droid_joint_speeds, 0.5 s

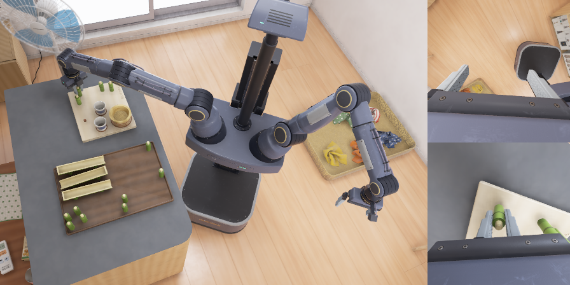R joints 83 54 -31 39 29 72 13, 30 -816 64, 0 0 -100, -91 43 0, 21. L joints 40 2 0 95 -16 71 -36, 306 497 275, 0 0 -100, 0 -100 0, 110. Torso joints 535. Camera 938 -37 1509, -51 -4 -86, -27 95 12

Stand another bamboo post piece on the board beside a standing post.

[0.00, 0.02, 0.00, 0.01, 0.00, -0.03, 0.00, 0.64, 0.00, 0.00, 0.00, 0.00, 0.00, 0.00, 0.00, 0.00, 0.000]
